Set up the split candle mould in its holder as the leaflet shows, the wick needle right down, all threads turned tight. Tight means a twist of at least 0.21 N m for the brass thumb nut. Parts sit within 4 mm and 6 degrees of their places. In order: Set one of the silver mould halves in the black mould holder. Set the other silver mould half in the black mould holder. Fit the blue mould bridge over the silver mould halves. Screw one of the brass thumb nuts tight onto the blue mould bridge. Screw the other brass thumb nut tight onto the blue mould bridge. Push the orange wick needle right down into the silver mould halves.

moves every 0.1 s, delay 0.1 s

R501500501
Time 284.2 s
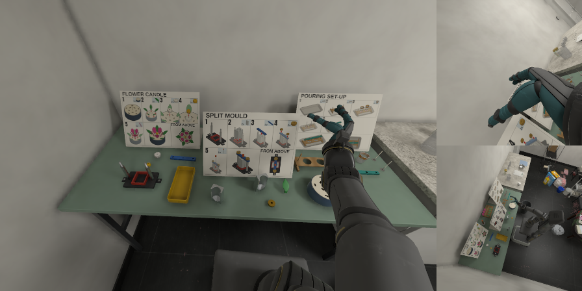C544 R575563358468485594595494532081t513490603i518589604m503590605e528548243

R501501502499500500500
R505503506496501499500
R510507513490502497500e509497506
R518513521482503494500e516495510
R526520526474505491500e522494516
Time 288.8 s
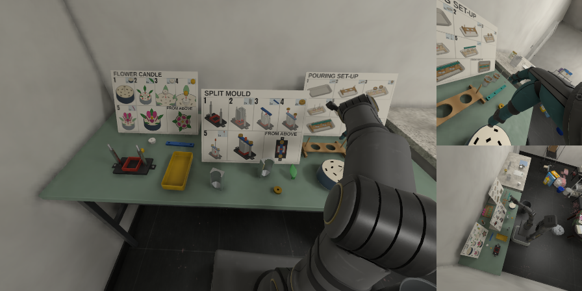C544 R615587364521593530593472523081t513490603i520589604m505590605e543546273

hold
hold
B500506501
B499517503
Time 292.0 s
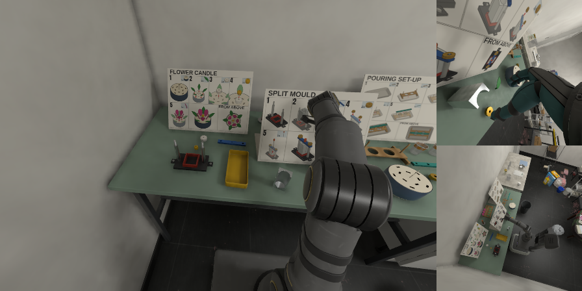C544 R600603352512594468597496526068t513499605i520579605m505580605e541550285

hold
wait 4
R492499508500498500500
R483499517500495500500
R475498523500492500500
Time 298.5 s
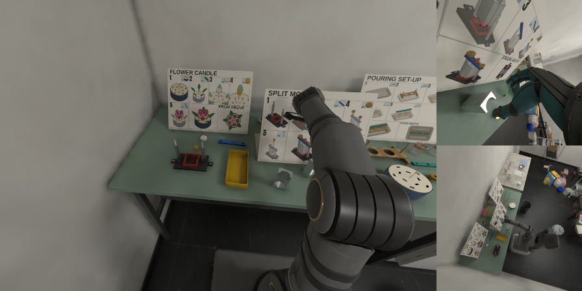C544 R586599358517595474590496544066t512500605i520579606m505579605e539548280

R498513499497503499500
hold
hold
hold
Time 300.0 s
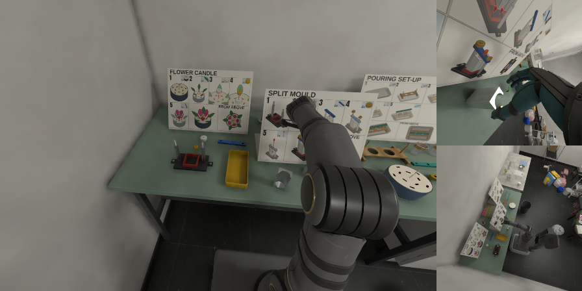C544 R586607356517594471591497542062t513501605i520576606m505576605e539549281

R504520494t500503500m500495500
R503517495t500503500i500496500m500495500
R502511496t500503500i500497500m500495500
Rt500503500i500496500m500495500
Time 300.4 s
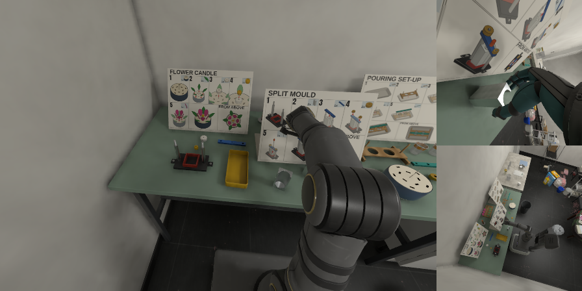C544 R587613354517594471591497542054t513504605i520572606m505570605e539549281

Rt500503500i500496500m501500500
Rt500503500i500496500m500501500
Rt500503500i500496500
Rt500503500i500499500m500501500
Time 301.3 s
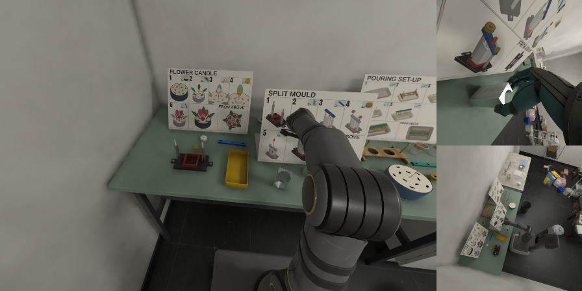C544 R587613354517594471591497542045t513512605i520569606m505570605e539549281

Rt500500499m500499500
Rt501512498i499494499m500494499
Rt502524494i499488498m500488497
Rt503531491i499483497m499484496
Rm499486496
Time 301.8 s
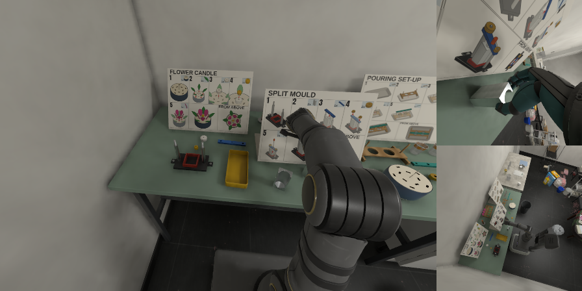C544 R587613354517594471591497542041t513514604i520568605m506568605e539549281

Rt502532490i499482497m499484496
hold
hold
hold
hold
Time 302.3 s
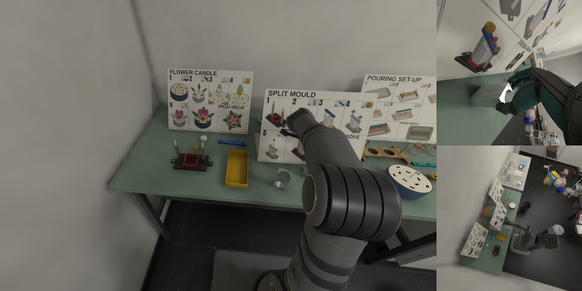C544 R587613354517594471591497542040t512514604i520567605m505567605e539549281

R501500501
hold
hold
R501499500
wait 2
R501484500501498500500
R500469500503496501500
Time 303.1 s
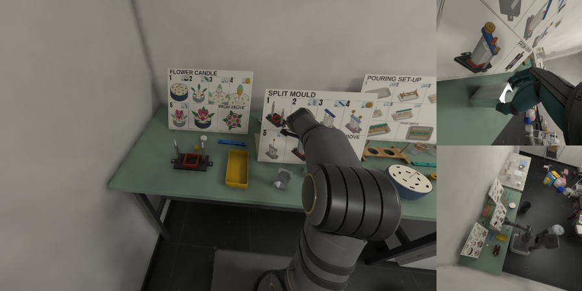C544 R588613354517594471591497542040t512514604i520567605m505567605e539548280

R500459499507492502500t504532489i498483497
R500457498511488503500
R500457498514484503500
R501458498515483503500
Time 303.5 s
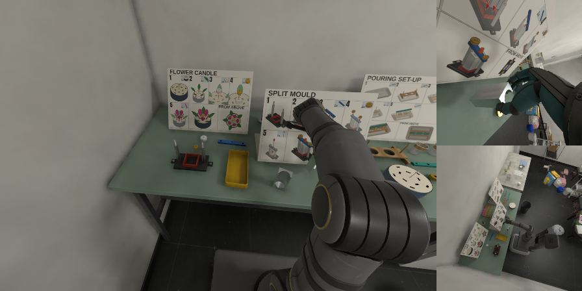C544 R588600354517597481586495551040t513515604i520567605m505567605e541546270

R500460498516483502500
R501463498517484500500
R500465497519485499500
R500466497519485499500
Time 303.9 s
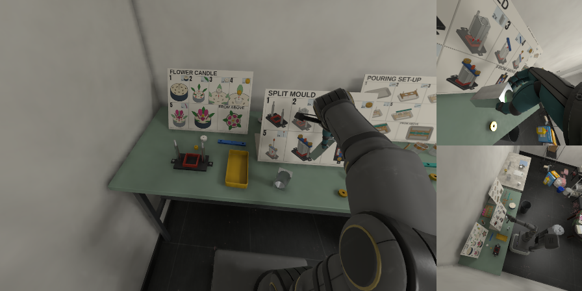C544 R588586354517598504574485565040t513515604i520567605m505567605e543545256

R500464498517485499500
R499462499513484498500
R494466500508484498500
R485473501503483497500
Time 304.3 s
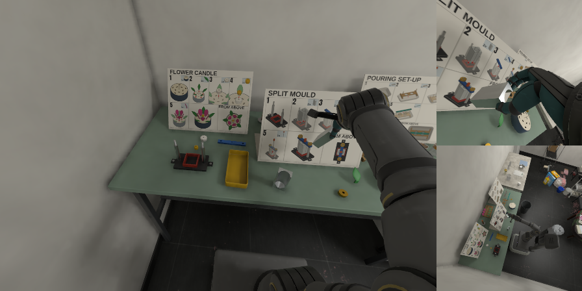C544 R587575354516596524563472573040t513515604i520567605m505567605e544546248

R471483502500482498500
R458492503499480498500
R448497504499478498500
R443499505499477498500e513505490
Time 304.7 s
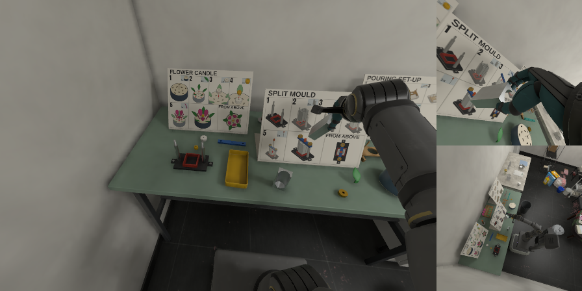C544 R576568355512595529542468585040t513515604i520567605m505567605e547548242

R441500505499476499500
R440500505498476499500
R440500504499476499500
R440500505499476499500
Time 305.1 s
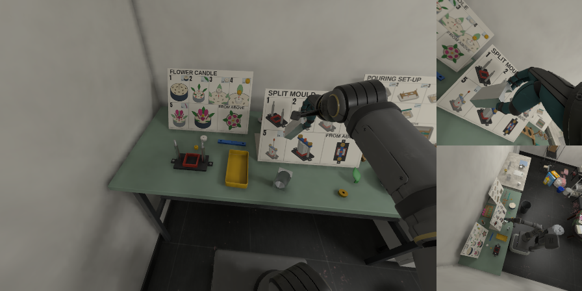C544 R556568356506595530515469594040t513515604i520567605m505567605e552549241

R441500505500476499500
R441500505500476499500
R441500505500476499500
R440500505500476499500
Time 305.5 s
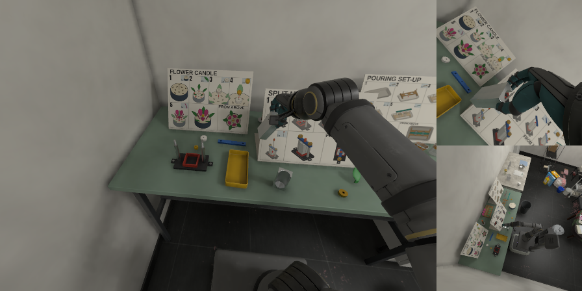C544 R535568357500595531487469594040t513515604i520567605m505567605e554548244

R440499505501476498500
R440499504501476498500
R441500505502476498500e499496524
R441500505502476499500
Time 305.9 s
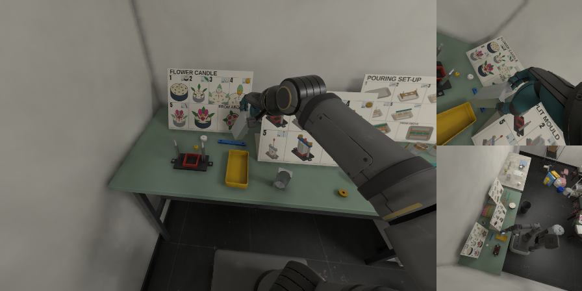C544 R513568359494595530460470587040t513515604i520567605m505567605e554547251

R441500505502476499500
R441499505502477499500
R441500505502477498500
R441500505503477498500
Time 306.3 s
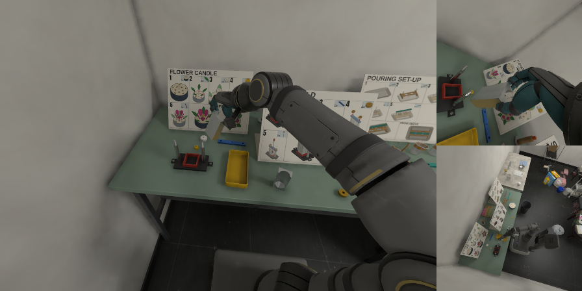C544 R495569360488595530439469573040t513515604i520567605m505567605e551546258

R443500504503477498500
R447501504504478497500
R459507504503481496500
R472515503503483493500
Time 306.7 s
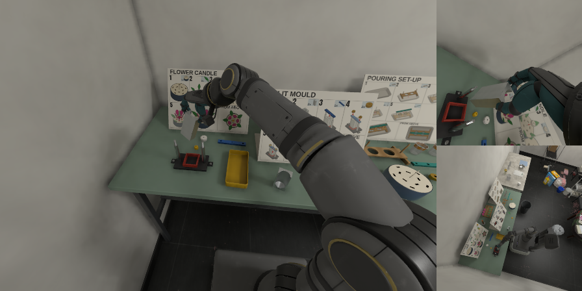C544 R475569361483594529421470553040t513515604i520567605m505567605e538545266

R486527502502485490500
R494537500502484487500
R499545500502484485500
R500549500503483485500
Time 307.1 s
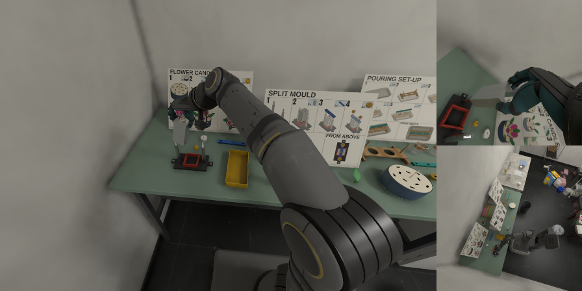C544 R467579361490595529408480533040t513515604i520567605m505567605e527547271

R501549499504483487500
R501547499505484489500
R501540499504487492500
R501533500502491495500e490504504
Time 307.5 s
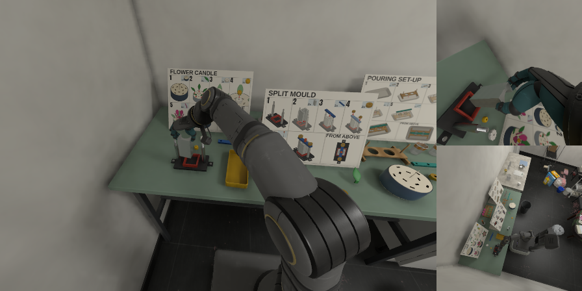C544 R467596361498595533401494513040t513515604i520567605m505567605e524548273

R501520500
hold
hold
hold
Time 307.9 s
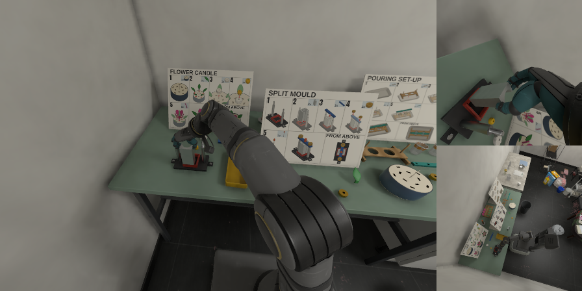C544 R467603361499594534400497507040t513515604i520567605m505567605e522549274

Rt502532490m500484496
hold
hold
R502498504500499500500
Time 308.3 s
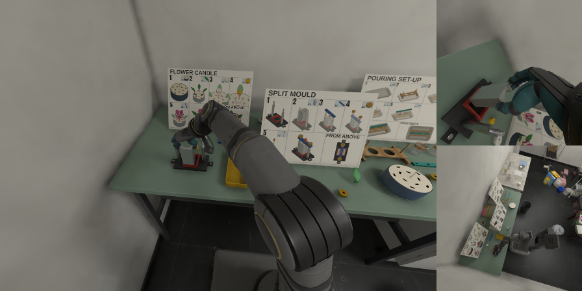C544 R467603361499594533400497507040t513515604i520567605m505567605e522549274

R502498507499498500500
R503498509
R503498509498498500500
hold
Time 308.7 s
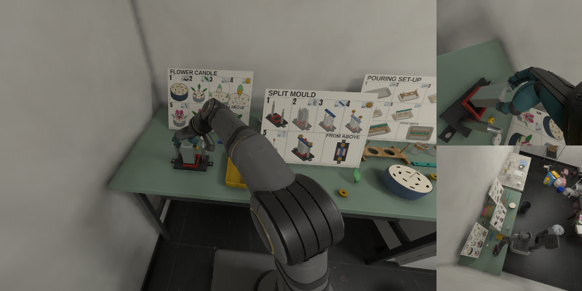C544 R467603363499595533400497505040t512515604i520567605m505567605e520550276

R502498504
hold
hold
hold
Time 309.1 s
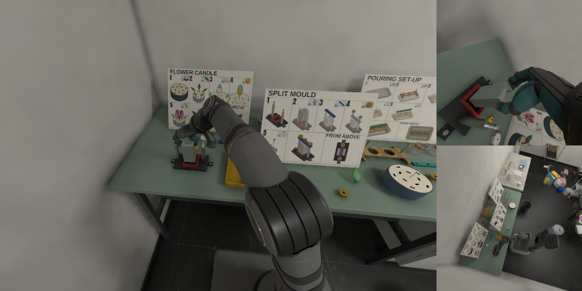C544 R468603364499595532400497505040t512515604i520567605m505567605e519551277

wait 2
R501500501
R500501502500501500500
R500503503
R500504502
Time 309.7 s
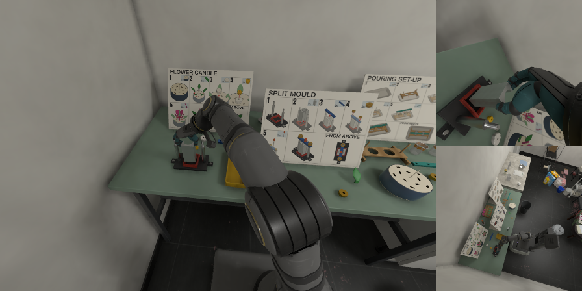C544 R467603365499595532400497505040t512515604i520567605m505567605e519551278

R501505501500501500500
R501505500
R501505500
R501505500
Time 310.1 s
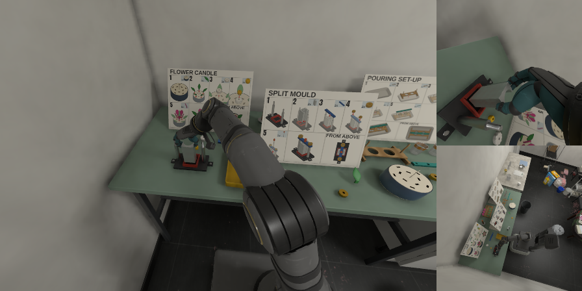C544 R467605365499595532400497506040t512515604i520567605m505567605e518551278

R501506500
R501506500
R501506500
R501506500
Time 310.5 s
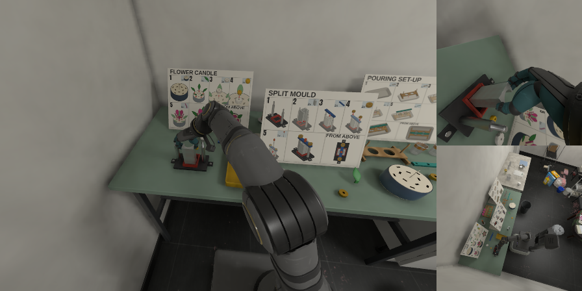C544 R467608365499595532400497506040t512515604i520567605m505567605e518551278

R501506500
R501506500
R501505500
hold
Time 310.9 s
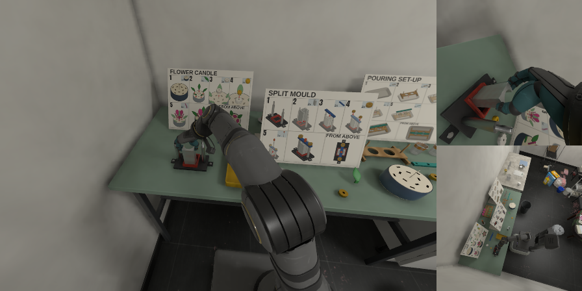C544 R467610365499595532400497506040t512515604i520567605m505567605e518552279

hold
Rt503526493i499486498m500487497
R501503501t501510498i500495499m500495499
R501502500t500499500i500501500m500501500
Rt500499500
R501500500t500499500i500502500m500502500
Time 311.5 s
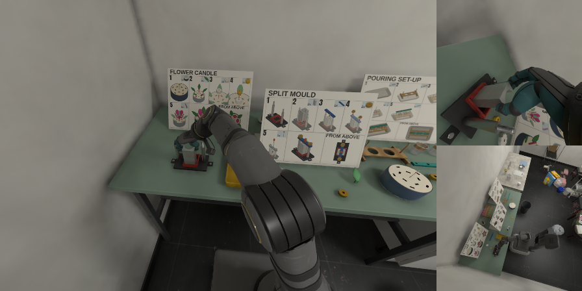C544 R467610365499595532400497506044t512512604i520569605m505569605e518552279

R501497499t500499500i500502500m500502500
R501486496t501495500i500505500m500505500
R501474492500500501500t501487499i500510500m500510500
R502464491499499504500t501487500i500510500m500511500
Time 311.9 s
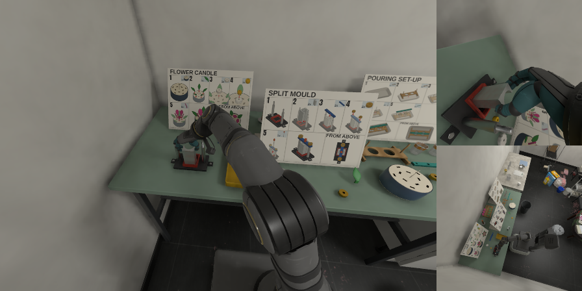C544 R467608364499595532400497506050t512510604i520572605m505572605e518551278

R503462492499499507500t500492500i500506500m500506500
R503465495498498511500i500501500m500501500
R503469498498498513500i500499500
R503476500499498512500
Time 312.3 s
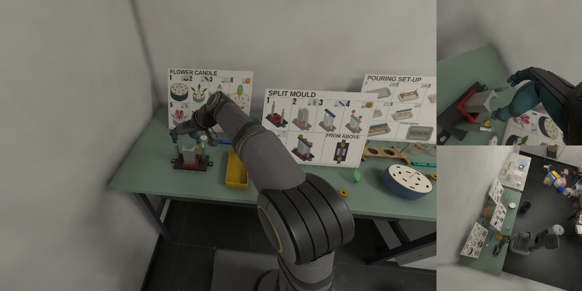C544 R467595362488595530401486504067t512500604i520580605m505579605e524549275

R503482501499498510500i500499500
R501489501
hold
R501498500500500501500
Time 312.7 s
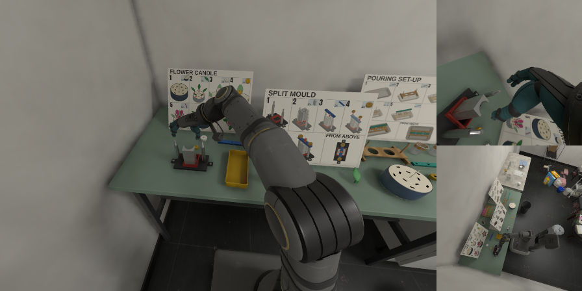C544 R468590362480594529403478503067t512500604i520579605m505579605e525549276

R501500500
hold
hold
R502500501
R505501502
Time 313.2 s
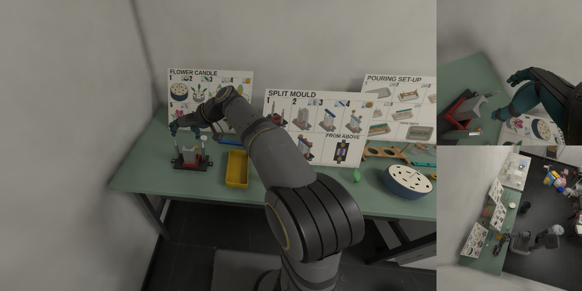C544 R468590362479593529403477503067t512500604i520579605m505579605e525548276

R508502504499501500500
R512503506
R516504508498502499500
R521505509498503499500e506500505
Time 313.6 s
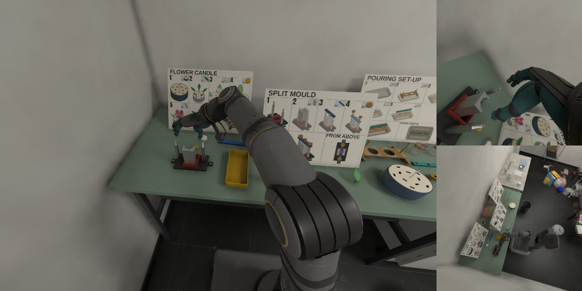C544 R471591364480594528403478504067t512500604i520579605m505579605e525549277

R526506510498503499500e510499506
R530507511499504499500e512499506
R534507512499504499500e512500506
R537507512498504498500e513500506
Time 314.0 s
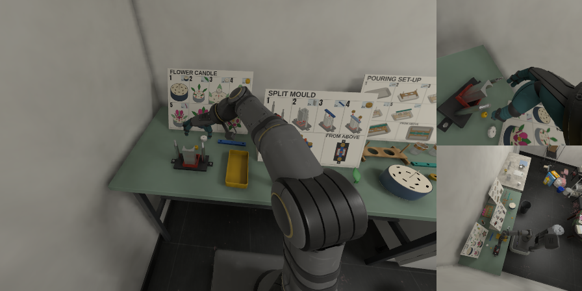C544 R480593367482595527403479509067t512500604i520579605m505579605e529549279

R541506512498504498500e515500507
R543506511498505499500e517500506
R546505510499505499500e518500504
R548504508499505499500e519500502
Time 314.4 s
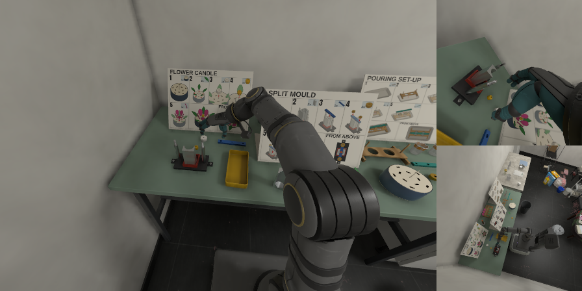C544 R495596371485595526403481515067t512500604i520579605m505579605e534549281

R550502506499505499500e519500501
R551501504499506499500e519499499
R552500502500506499500e519499497
R553499501500506498500e519499495
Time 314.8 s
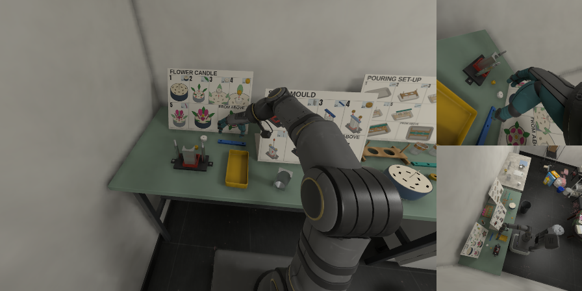C544 R512596373488596526404482521067t512500604i520579605m505579605e541548280

R553498498501506498500e518499494
R552497496501506498500e517499492
R550496494501505498500e516499491
R548495492501505497500e515499490
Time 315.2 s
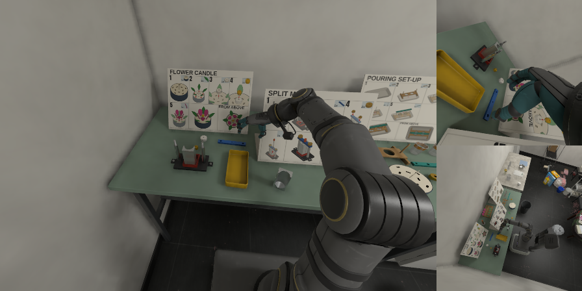C544 R530596372492596528405484528067t512500604i520579605m505579605e547548278

R546494491501505497500e513499489
R543494490501505496500e511499488
R540494489501505496500e509499488
R537495489501505496500e508499488
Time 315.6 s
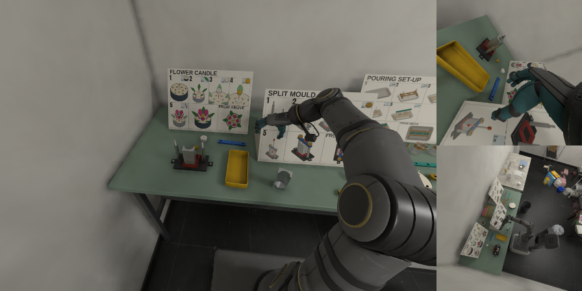C544 R545594369498595530406488533067t512500604i520579605m505579605e551548274

R534495488501505497500e506499489
R530495489501504497500e505499490
R526495489500503497500e504499491
R523496490500503497500e503499492
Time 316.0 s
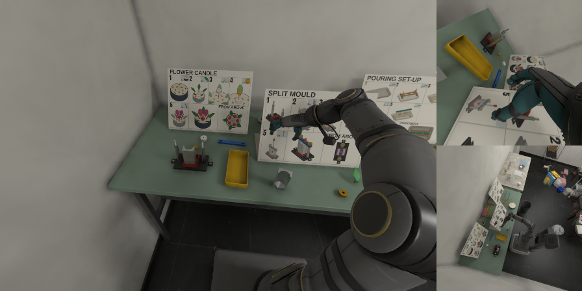C544 R556592365503595531408491538067t512500604i520579605m505579605e553547271

R519497492500503497500e502499493
R515498493e501500495
R511498495e501500496
R508499497500501499500e501500497
